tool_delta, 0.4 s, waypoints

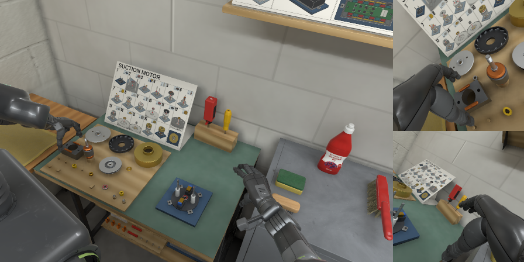R 192 716 579, -23 76 61, -16 -64 75, 96, tips 15 -12 123, 21 106 124, 4 106 125, -13 107 122, -28 104 102. L -468 791 838, 0 100 0, -43 0 -90, 86, tips 16 5 125, 23 -95 127, 6 -96 125, -10 -40 66, -22 -39 60. Base. Camera 868, 4 64 77, 100 -7 0

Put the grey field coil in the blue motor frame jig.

R500500500500500500500t500500500r500500500 L503500535500500500489t499491500i500504499m500505500r500500500l500500500 B500500500
